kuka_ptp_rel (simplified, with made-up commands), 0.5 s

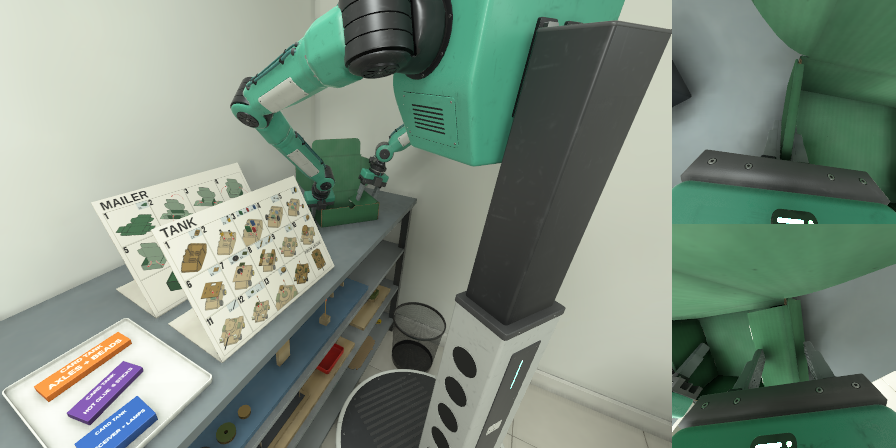R joints 76 23 -122 76 86 -34 63, 623 -99 62, 13 26 -96, -7 -96 -27, 58. L joints 70 20 -125 77 35 -40 94, 642 119 23, 48 -5 -88, -10 -100 0, 9. Torso joints 893. Base. Camera -410 548 547, 80 -40 -45, -43 -90 3

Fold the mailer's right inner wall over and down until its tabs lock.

R: PTP_REL {A1 -4.41, A2 -4.98, A3 -0.78, A4 2.26, A5 -42.02, A6 -15.59, A7 35.15}
R: GRIP(38.6)
L: GRIP(7.5)
